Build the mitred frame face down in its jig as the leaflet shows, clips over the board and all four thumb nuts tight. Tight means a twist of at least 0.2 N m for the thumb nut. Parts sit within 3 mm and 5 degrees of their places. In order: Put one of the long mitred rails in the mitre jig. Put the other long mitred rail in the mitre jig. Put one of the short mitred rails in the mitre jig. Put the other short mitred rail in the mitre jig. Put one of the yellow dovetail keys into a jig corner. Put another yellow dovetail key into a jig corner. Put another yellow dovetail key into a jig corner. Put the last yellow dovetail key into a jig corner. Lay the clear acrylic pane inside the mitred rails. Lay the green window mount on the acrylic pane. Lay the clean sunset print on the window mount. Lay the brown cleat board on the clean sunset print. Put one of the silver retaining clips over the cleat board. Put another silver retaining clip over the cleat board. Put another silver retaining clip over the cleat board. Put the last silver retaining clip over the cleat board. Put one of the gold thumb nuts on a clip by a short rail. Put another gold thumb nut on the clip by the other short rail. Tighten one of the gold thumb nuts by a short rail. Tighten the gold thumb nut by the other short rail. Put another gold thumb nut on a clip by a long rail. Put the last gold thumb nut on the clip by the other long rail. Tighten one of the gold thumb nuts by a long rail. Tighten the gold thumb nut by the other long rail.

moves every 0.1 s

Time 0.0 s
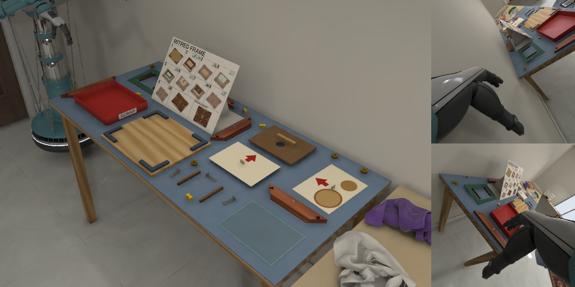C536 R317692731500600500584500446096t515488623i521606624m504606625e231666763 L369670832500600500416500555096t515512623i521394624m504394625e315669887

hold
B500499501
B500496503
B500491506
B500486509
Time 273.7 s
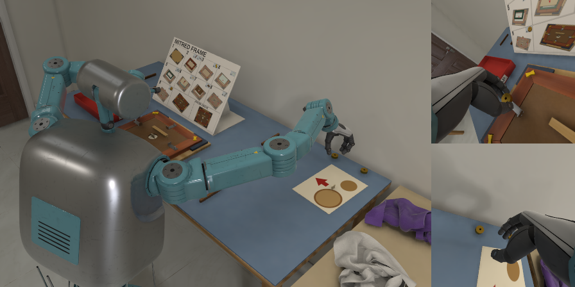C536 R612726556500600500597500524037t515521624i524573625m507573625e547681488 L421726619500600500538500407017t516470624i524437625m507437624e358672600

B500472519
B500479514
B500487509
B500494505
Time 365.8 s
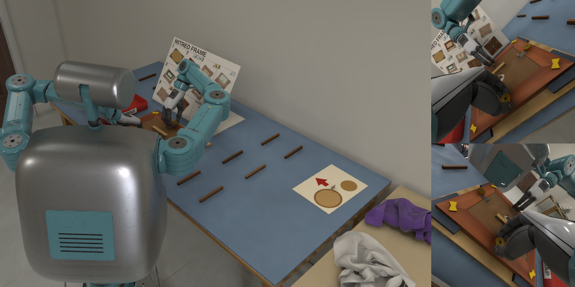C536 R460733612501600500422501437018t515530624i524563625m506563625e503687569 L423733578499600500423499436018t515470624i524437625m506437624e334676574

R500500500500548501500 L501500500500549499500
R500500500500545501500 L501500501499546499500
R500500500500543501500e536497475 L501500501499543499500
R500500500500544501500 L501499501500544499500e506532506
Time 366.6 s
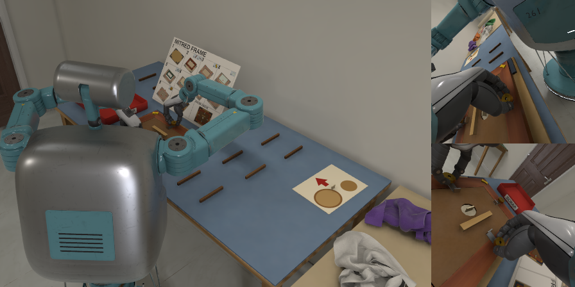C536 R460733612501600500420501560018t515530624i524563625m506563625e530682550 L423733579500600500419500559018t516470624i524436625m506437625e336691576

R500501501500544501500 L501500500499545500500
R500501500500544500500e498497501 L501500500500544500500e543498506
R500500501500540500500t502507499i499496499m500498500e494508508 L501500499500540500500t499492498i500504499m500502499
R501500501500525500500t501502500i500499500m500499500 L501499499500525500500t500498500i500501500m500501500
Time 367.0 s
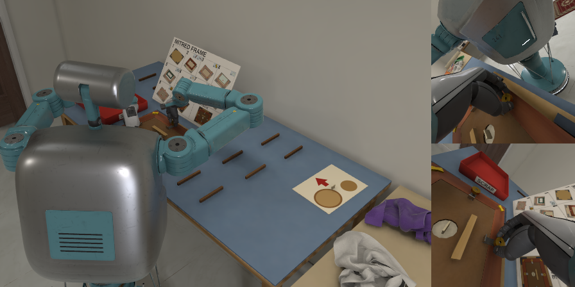C536 R459733612500600500465500594019t515530624i524563626m506563625e530681550 L423733579501600500465501594018t516470624i524436625m506437625e352692578

R501499501500505500500t500499500i500501500m500501500 L501498499500506501500t500501500i500499500m500499500
R500499500500481500500t500499500i500501500m500502500 L501498500500481501500t500501500i499498500m500498500
R500499500500463500500t500498500i500502500m500502500 L501498500500463501500t500501500i500498500m500497500e465497498
R500498500500455500500i500502500m500502500 L499498500500455500500t500501500i500497500
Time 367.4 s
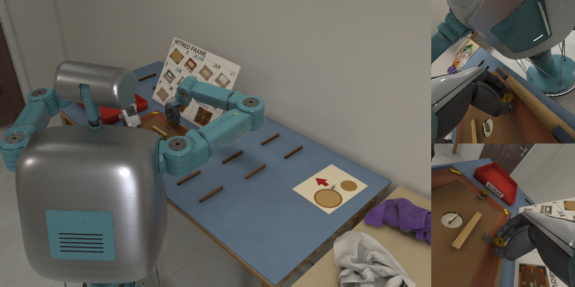C536 R460732612501600500438501578023t515528624i524566626m506566625e531683549 L423732579499600500437500578023t516473625i524434626m506435625e347691578

R500498500500454500500 L499499499500454500500t500501499i500498500
R500499501500454501500e491517511 L500500499500454500500e462488491
R500501500500453501500t500499500m500501500 L500500500500454500500
R500501500500453500500 L500500500500454499500e474471490
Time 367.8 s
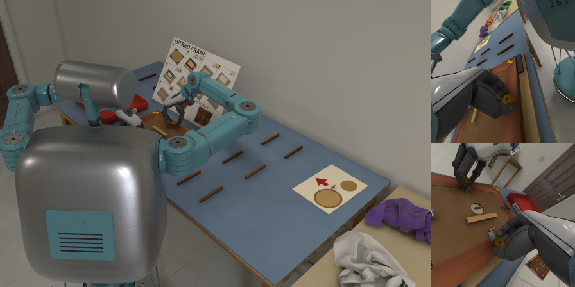C536 R460732612500600500403500523025t515527624i524567626m506567625e528689552 L423732579499600500403499523025t516474624i524433626m506434625e332686575

R499500500501454500500 L500500500500455499500
R499500500501456500500 L500499499499456499500
R500500500500457500500 L500500499499457500500e500491498
R500501500500454499500 L500500500500454500500e508513505
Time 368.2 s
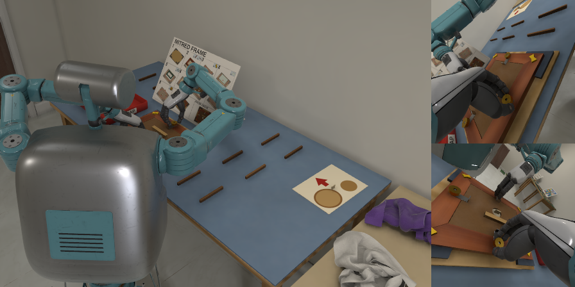C536 R460732612499600500408499461025t515527624i524567626m506567625e515691562 L423732578499600500408499462025t516474624i524433626m506434625e328676572

R500501500501450499500t500503500i500496500m500498500e452491526 L500500501500449500500t499499500i500503500m501502500
R500502500501447498500t500505500i500494500m500495500 L500501501500446500500t499496500i500506500m501504500
R500502500501447498500t500501500m500495500e446489519 L501501501501447500500m500505500
R499502500500464498500t500501500i500498500m500499500 L501501501502463500500t500499500i500501500m499500500
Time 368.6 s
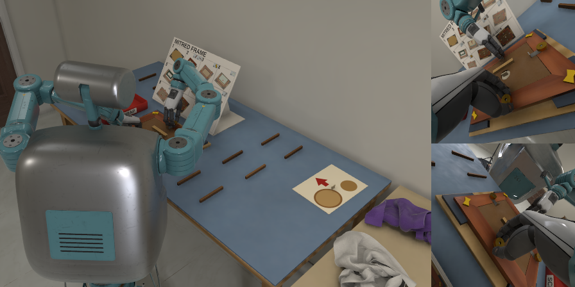C536 R459733612499600500457499410021t515527625i524563626m506563625e495688572 L423732579500600499456500410020t515472624i524438626m507436626e340677576

R500501501500485498500t501506498i499498499m500500499 L500501501t501497499i500501499m500501499
R501500500t501511497i499496498m500498498 Lt501492498i499502499m500503498
Rt501507498i499497498m500499499 Lt501491497i499503498m500504498
Rt500505499i500497499 Lt501490498i499504499m500505499
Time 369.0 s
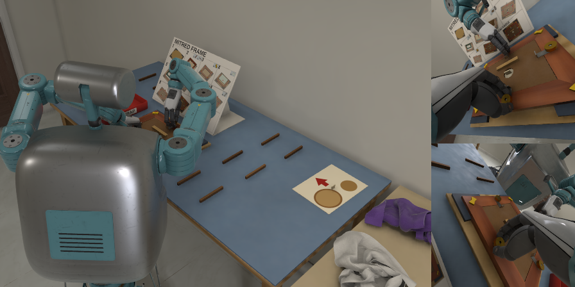C536 R459733612500600500463500407019t515529624i524563625m506563624e491687573 L423733579500600500462500407019t515471624i523438625m506437625e344677576

R500500500500501500500t501506499i500496499 L500500500500501500500i500504499
R501499500500518500500t501507498 L500500500499518500500
R501499500501540500500i499496499m500498499e541501489 L499500500499539500500
R501499500500551500500t501508498i499495499 L499500500500550500500
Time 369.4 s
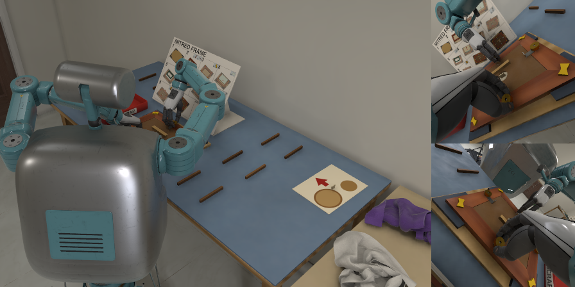C536 R460733612501600501432501426019t514530624i524563625m506563624e499688571 L423732579499600500433499426018t516471624i524438625m507437625e337678575

R500499500500551501500t502508498m500497499 L500500499500552500500e468505491
R500499500500549501500t502509498i499494498 L500500500499550499500
R500499500500548501500t503510498m500496499e543497473 L500500500499547499500
R500499500500547501500i498494498 L500500500499546499500
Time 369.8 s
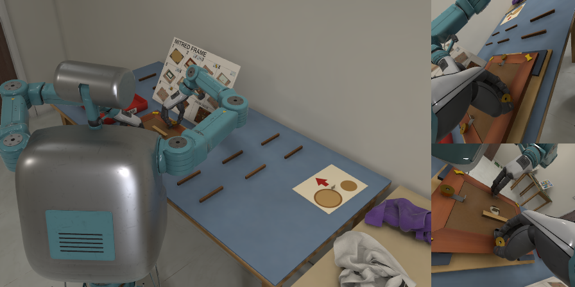C536 R459733612501600500401501487018t514530624i524563625m506563624e518688561 L423733579499600500401499486018t517470624i524438625m507437625e327681573

R501499500500546501500 L500500500500546499500e509513505
R501499500500546501500 L500500500500546499500
R500499500501545501500e520485479 L500500500500545499500
R500499500501544501500 L500500500500545499500t498492498
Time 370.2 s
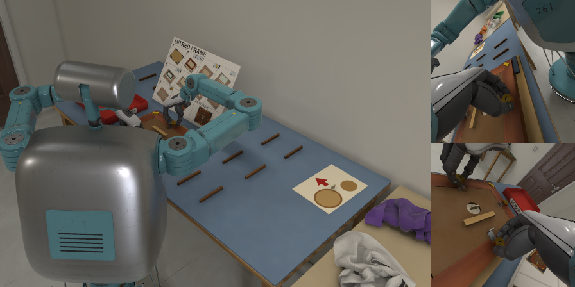C536 R460733612501600500413501549018t515530624i524563625m506563625e529684551 L423732579500600499413501549018t517470624i524438625m507437625e333688575

R500499500501544501500 L500500500500544500500
R500499500500544501500 L501500500500544500500
R500499500500544501500e498500503 L501500500501544500500e542500505
R500499501500537501500t501506499i499496499m500498499e494510508 L501500500501538500500t499495499i499502500m500503499
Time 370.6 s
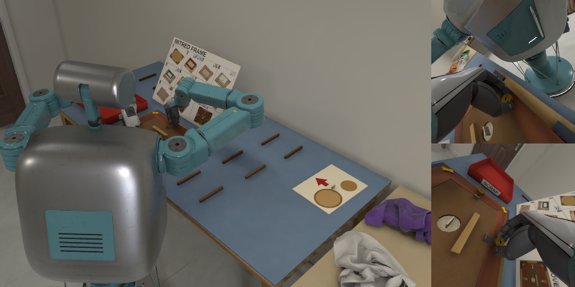C536 R459733612500600500458500591018t515530624i524563625m506563625e531680549 L423733579501600499457501590018t516471624i524438625m507437625e349692578

R500498501501521500500t500501500i500499500m500499500 L501499500501522501500t500499500i500501500m500501500
R500498500500500500500t500499500i500501500m500501500 L500498500501500501500t500501500i500499500m500499500
R500498500500477500500t500499500i500502500m500502500 L500498500501476501500t499501500i500498500m500498500
R500498500500461500500t500499500i500502500m500503500 L500499500501460501500t499502500i500498500m500497500
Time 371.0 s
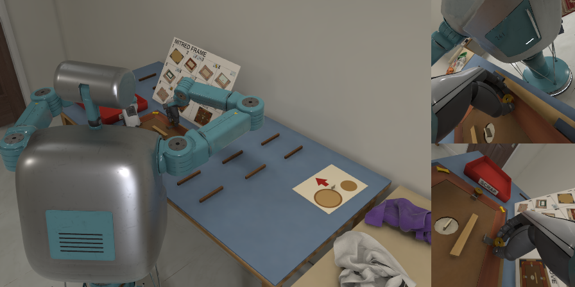C536 R460732612501600500449500586022t514528625i524565626m506564625e531683549 L423732579500600500448500585022t516473624i524436625m507435626e350691578

R500498500500454500500t500498500i500502500 L500500500500454500500i500498500e457494495
R500499500500453500500m500502500 L500500500500453500500
R500500500500452500500m500501500e488518514 L499499500500453500500
R500501500500452500500i500501500 L499500500500453500500
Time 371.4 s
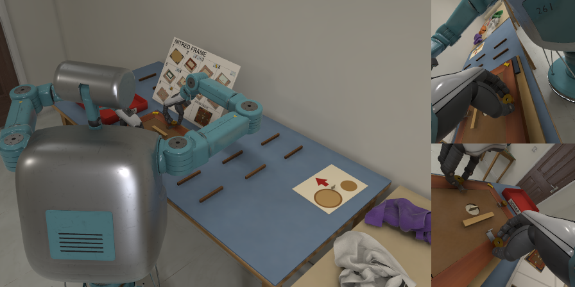C536 R460732612501600500406501535025t514526625i524567626m506566625e529688551 L423732579499600500406499534025t516474625i524434625m507434626e334687575

R500501500500453500500t501500500 L500500500500453500500t500499500i500499500m500499500e477468490
R499500500500455500500 L500500500500455499500
R500500500500456500500m500501501 L500499499500457499500t499500500i500499500
R500500500500456500500e463497525 L500500499500457500500e503490499
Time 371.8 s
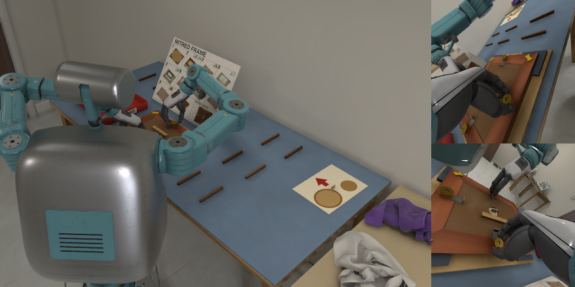C536 R460732612499600500404499471026t515526625i524567626m506567625e518692561 L423732579499600500404499472025t516474625i524433625m507433626e328674572

R500501500501454499500 L500500500500454500500e511512506
R500501500501452499500t500504500i500496500m500496500 L500500501500451499500t500496500i500504500m500505500e520514509
R500502500501453498500t500506500i500494500m500494500 L500501501500451499500t500494500i500505500m500506500
R500502500501454498500i500494500m500494500e452490516 L501501500500453500500i500505500m500506500
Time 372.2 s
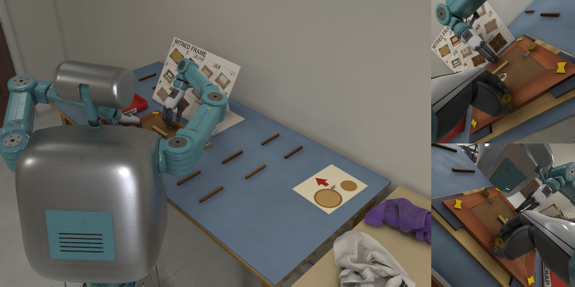C536 R460732612499600500442500418020t515528625i524563626m506563626e500690570 L423732578500600499443500418020t515472625i524437626m507436626e335677575

R500502500501466498500t500504499i500499499m500499499e466488510 L501501500501466501500t500497499i499500500m500501499
R500501500500483498500t500508497i499498498m500499498 L500501501501483501500t501493498i499501499m499503498
Rt500510497i499497498 Lt501489497i499503499m499505497
Rt500507498i499498499 Lt501490497
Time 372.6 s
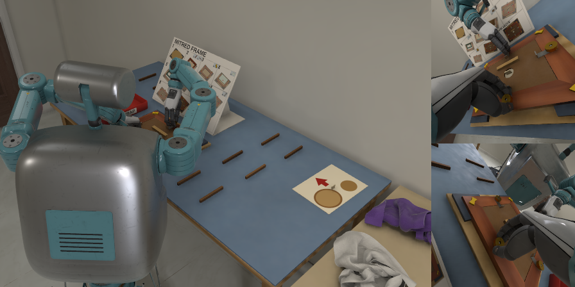C536 R459733612500600500463500407019t515529624i523563625m506563624e491687573 L423732579500600500463500407018t515471624i523438625m506437625e344676576

Rt500508498i500497500 Lt501489497i500504499m500506498
R500500500501505500500t501509497i500497499m500498499 L500500500500505500500
R500500500501525500500t501510497i500496499 L500501500500525500500
R501500500500544499500t501511497i499495498m500497499e545503486 L500501500499544500500
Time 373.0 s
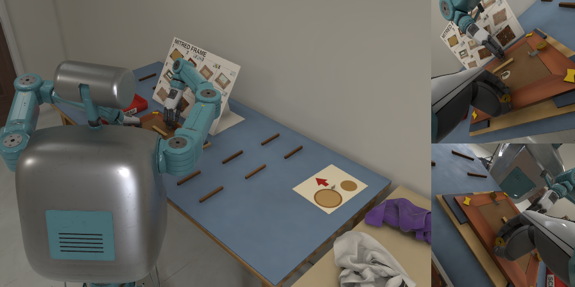C536 R459733612500600501443501418018t514530624i524563625m506563624e495687572 L423733578500600500443500418017t516470624i524439625m506437625e340677576

R501499500499551500500i499495499 L499500500500551500500
R501499500500550500500t502510498 L499501500500550500500e471501491
R501499500500548501500 L500501500500547499500
R500499500500546501500 L500500501499545499500
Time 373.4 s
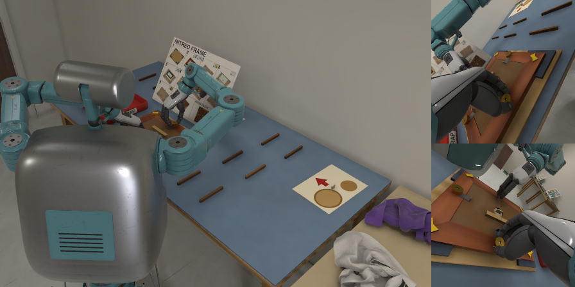C536 R460733612501600500404501473018t514530624i524563625m507563625e515688563 L423733578499600500404499473017t516470624i524438625m506437625e328678573

R500499500500545501500e536494474 L500500501499544499500
R500499500500545501500 L500500500499545499500e511516506
R501499500500545501500 L500500500500546499500t498490497m500505498
R500499500500545501500 L501500500500545499500
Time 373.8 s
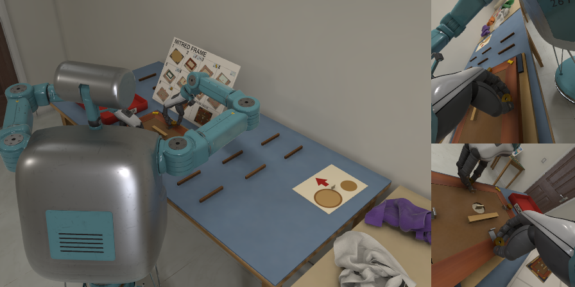C536 R460733612501600499407501537018t514530624i524563625m507563625e527685553 L423733579500600500407500536017t517470624i524438625m506437625e331685574

R500499500501544500500t504510497 L501500500500545500500
R500499500501544500500 L501500500499544500500e537509508
R500500500500544501500 L501500500499544500500
R500500500500544501500e497500503 L501500500500544500500t497490497
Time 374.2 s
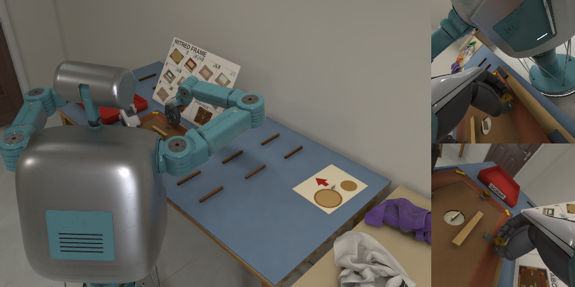C536 R460733612501600500446501584018t515530624i524564625m507563625e531680548 L423733579501600499446501584017t517470624i524438625m506437625e345690578

R500499501500536501500t501505499i499497499m500498500e495509507 L501499500500536500500t498495499i499502499m500503499
R500498501501520500500t500501500i500499500m500499500 L501499500500520500500t500499500i500501500m500501500
R499498501500498500500t500499500i500501500m500501500 L501498500500498501500t500501500i500499500m500499500
R499498500500474500500t500499500i500502500m500502500 L501498499501475501500t500501500i500498500m500498500
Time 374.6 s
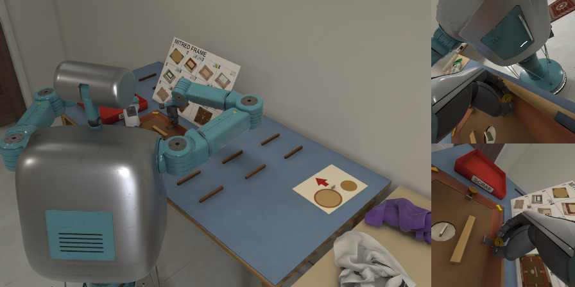C536 R459732612500600500461500592021t515528624i524564625m507564625e530682550 L423732579500600499460501592020t517472624i524437625m507436626e353691578

R500498500499459500500t500499500i500503500m500503500 L500498500501460501500t500502500i500498500m500498500e461495497
R501499500500455500500i500502500 L499499500500454500500i500498500m500498500
R500499500500454500500 L500499500500454500500t500501500
R500500500500454500500e489518513 L500500499500454500500i500499500m500499500e465485491
